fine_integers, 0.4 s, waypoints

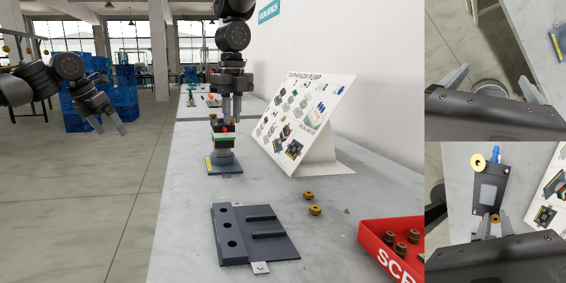R 581 -174 153, 0 0 -100, 91 -42 0, 20. L 427 158 111, 40 -11 -91, -3 -99 11, 110. Base. Camera -7 -512 298, 79 54 -29, 56 -83 -2
58091,-17445,15332,-26454,-16897,-15,2023,42679,15759,11053,29597,-41,6248,11000,0,0,0

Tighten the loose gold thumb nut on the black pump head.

58098,-17560,15607,-31331,-2103,-29,25,42645,15736,11123,29589,-41,6263,11000,-25,-5,-3
